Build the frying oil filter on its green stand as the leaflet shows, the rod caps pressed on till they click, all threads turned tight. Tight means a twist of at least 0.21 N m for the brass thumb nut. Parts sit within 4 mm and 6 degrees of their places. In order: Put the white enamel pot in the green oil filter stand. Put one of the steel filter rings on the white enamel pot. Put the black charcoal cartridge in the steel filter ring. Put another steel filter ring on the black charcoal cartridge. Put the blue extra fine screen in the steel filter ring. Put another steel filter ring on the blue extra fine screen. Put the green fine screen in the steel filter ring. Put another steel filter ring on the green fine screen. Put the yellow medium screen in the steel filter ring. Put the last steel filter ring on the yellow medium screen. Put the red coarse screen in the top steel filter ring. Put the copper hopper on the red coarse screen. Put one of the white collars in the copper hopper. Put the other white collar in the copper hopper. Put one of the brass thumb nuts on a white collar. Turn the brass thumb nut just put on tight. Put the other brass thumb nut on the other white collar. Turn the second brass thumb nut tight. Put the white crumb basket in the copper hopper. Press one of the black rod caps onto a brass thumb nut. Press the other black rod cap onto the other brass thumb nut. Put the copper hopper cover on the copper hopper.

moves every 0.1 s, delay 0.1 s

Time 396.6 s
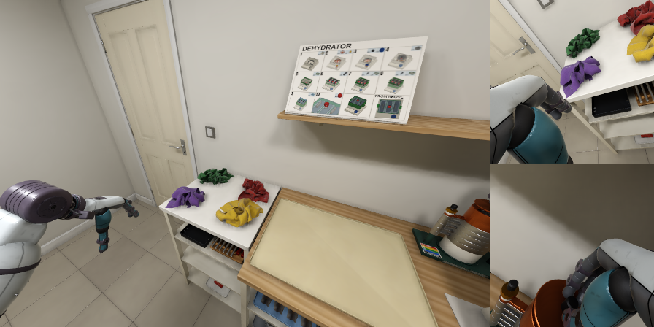C528 R729598362505599511541488590012t521545652i534579654m509577654e668574234 L392617352500600500494500400119t521514652i530370654m506370654e358625235

hold
hold
hold
hold
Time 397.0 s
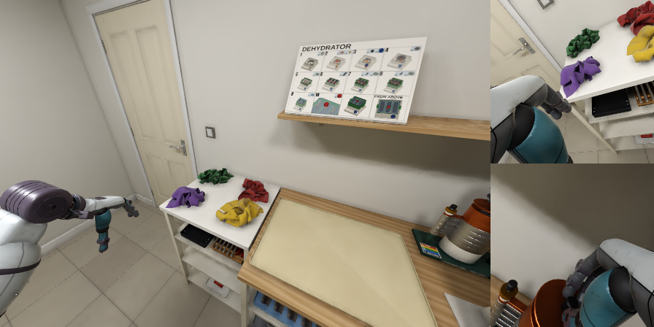C528 R730598363505599511541488590012t521545652i534579654m509577654e668574234 L392617352500600501494501400119t521514652i530370654m506370654e358625236

hold
R499503499
R499507499
R499510499
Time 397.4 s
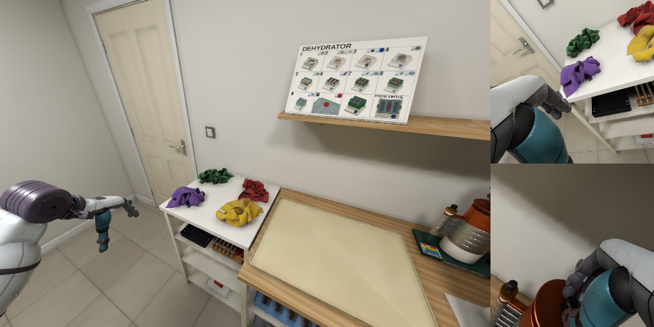C528 R729598362505599511541488590012t521545652i534579654m509577654e668575234 L392617352500600500494500400119t521514652i530370654m506370654e358625235

R500509500
hold
hold
hold
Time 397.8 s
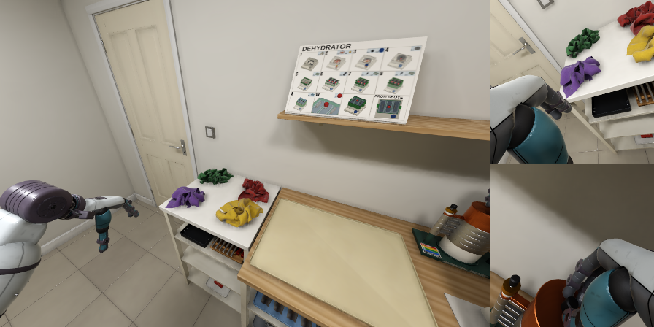C528 R729601362505599511541488590012t521545652i534579654m509577654e668575233 L392617352500600500494500400119t521514652i530370654m506370654e358625235

Rt502508498i498495499
hold
hold
hold
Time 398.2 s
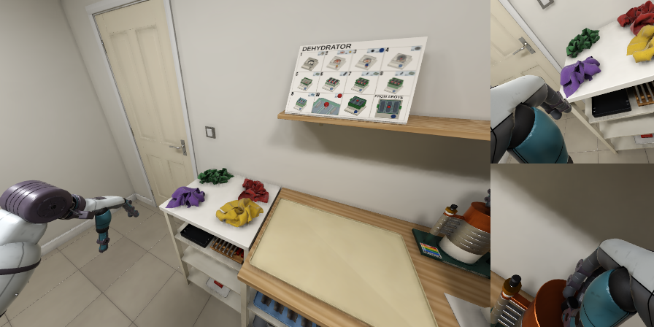C528 R729601362505599511541488590012t521545652i533579654m509577654e668575233 L392617352500600500494500400119t521514652i530370654m506370654e358625235

R500500500t501507498i499495499m500497499
Rt501503499i500498499m500499499
Rt500499500i500500499m500501500
Ri500501500
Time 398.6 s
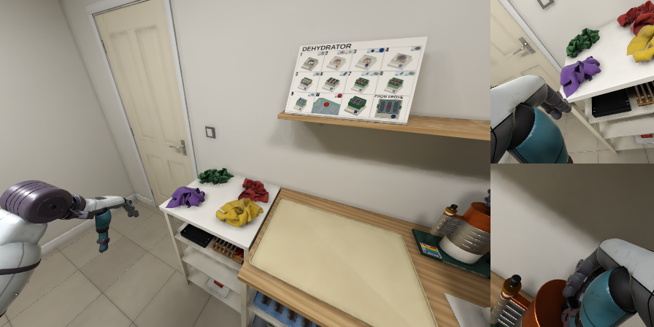C528 R729601362505599511541488590013t522545652i534580654m509577654e668575233 L392617352500600500494500400119t521514652i530370654m506370654e358625235

Rt500499500m500501500
Rt500499500i500501500m500501500
Rt500498500i500502500m500502500
Rt500496500i500504500m500504500
Rm500504500
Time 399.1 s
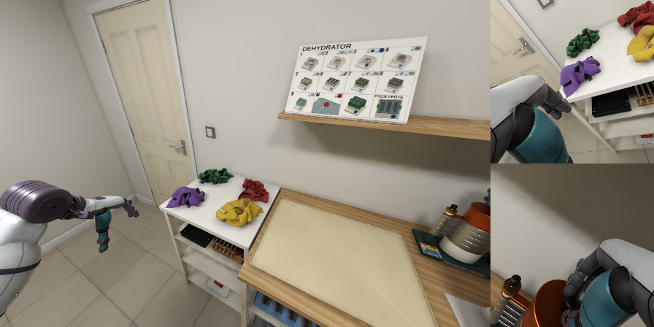C528 R729601362505599511541488590018t521543652i534582654m509579654e668575233 L392617352500600500494500400119t521514652i530370654m506370654e358625235

Rt500498500i500501500m500501500
Ri500498500
Ri500497500
Ri500497500
hold
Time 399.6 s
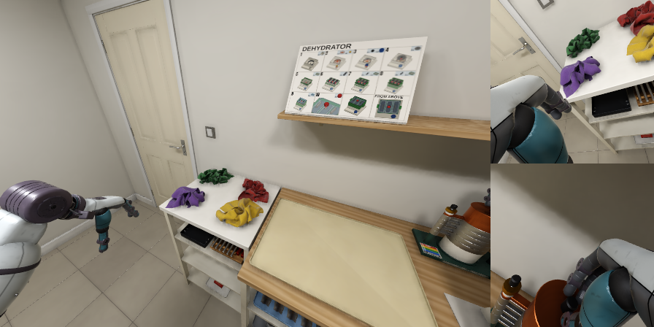C528 R729601362505599511541488590021t521540652i534583654m509581654e668575233 L392617352500600500494500400119t521514652i530370654m506370654e358625236

hold
R499490498
R497480493
R492476478
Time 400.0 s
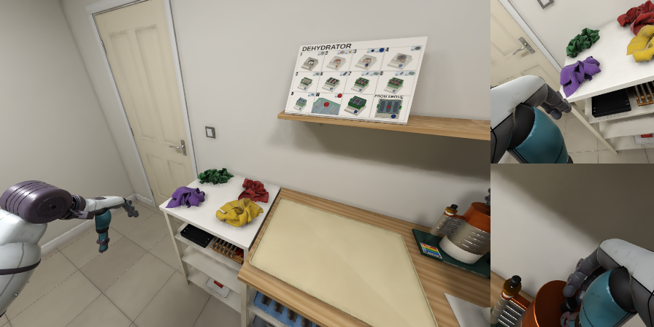C528 R729599362505599511541488590021t521540652i534581654m509581654e668575233 L392617352500600500494500400119t521514652i530370654m506370654e358625235

R489482462t500496500
R504485453t500495501m500501500
R524483454t500494501i500501500
R539486459t500493501i500505501m500505501
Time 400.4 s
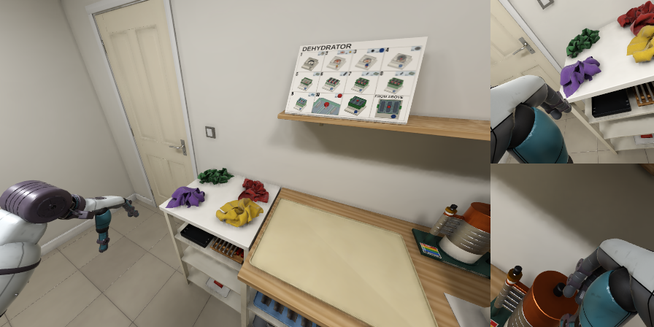C528 R729591348506599511541487590025t521536653i534581654m509582654e671570219 L392617352500600501494501400119t521514652i530370654m506370654e359625236

R543490466t500491500i500509500m500508500
R536497474t500489500i500511500m500510500e501491492
R526502481t500488500i500511500m500511500
R513503489t500491500i500508500m500509500
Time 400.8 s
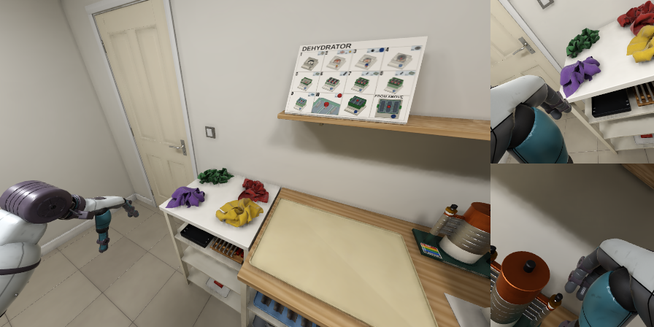C528 R744588334505599511541488590046t521525653i534592655m509591654e672565212 L392617352500600500494500400119t521514652i530370654m506370654e358625235

hold
R500500500i500502500
hold
hold
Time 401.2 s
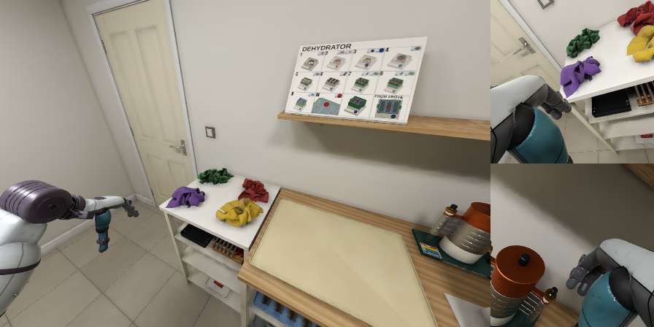C528 R746589333505599511541488590059t521518653i534598655m509598654e672565212 L392617352500600501494501400119t521514652i530370654m506370654e358625235

hold
hold
hold
hold
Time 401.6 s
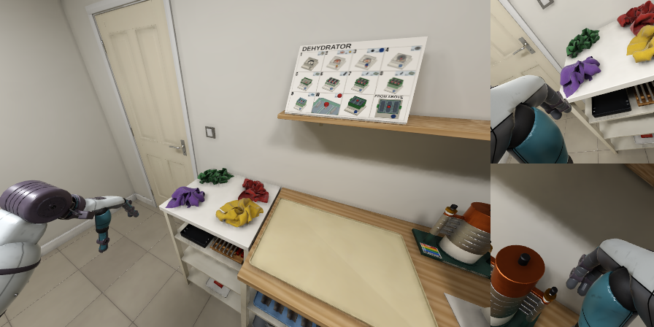C528 R746589333505599511541488590060t521518653i534598655m509599654e672565212 L392617352500600500494500400119t521514652i530370654m506370654e358625235

hold
hold
hold
hold
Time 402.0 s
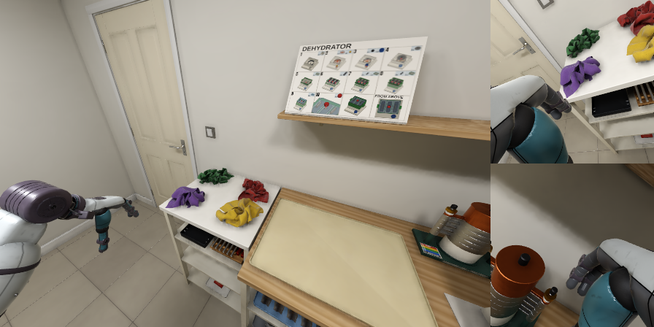C528 R746589333505599511541488590060t521518653i534598655m509599654e672565212 L392617352500600500494500400119t521514652i530370654m506370654e358625235

done
